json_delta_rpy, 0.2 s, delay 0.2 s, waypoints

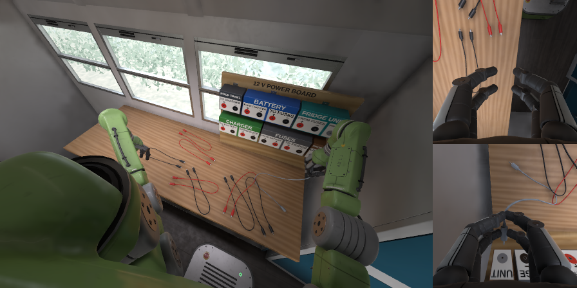R 587 -227 227, 3 0 -100, -4 100 0, 0, tips 18 -3 146, 18 5 147, -18 9 145, -18 -13 145. L 325 526 223, 0 0 -100, -100 -2 0, 26, tips 18 21 147, 18 -21 147, -18 -21 147, -18 21 147. Base. Camera 104 32 819, 59 26 -76, 40 -92 0

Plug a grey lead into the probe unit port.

{"right": {"position": {"x": -1.2, "y": -0.7, "z": 0.3}, "thumb": {"thumb_x": 0.0, "thumb_y": 39.7, "thumb_z": -34.0}, "index": {"index_x": 0.0, "index_y": -53.3, "index_z": -55.1}, "middle": {"middle_x": 0.0, "middle_y": -49.9, "middle_z": -47.2}, "ring": {"ring_x": 0.0, "ring_y": 52.7, "ring_z": -46.1}}, "left": {"position": {"x": 0.4, "y": 0.4, "z": -0.1}, "grip": 0.20, "thumb": {"thumb_x": 0.0, "thumb_y": -0.6, "thumb_z": 0.4}, "index": {"index_x": 0.0, "index_y": 0.4, "index_z": 0.1}, "middle": {"middle_x": 0.0, "middle_y": 0.4, "middle_z": 0.1}, "ring": {"ring_x": 0.0, "ring_y": -0.4, "ring_z": 0.1}}, "base": {"forward": -0.2, "left": 0.2, "turn_left": 0.0}}
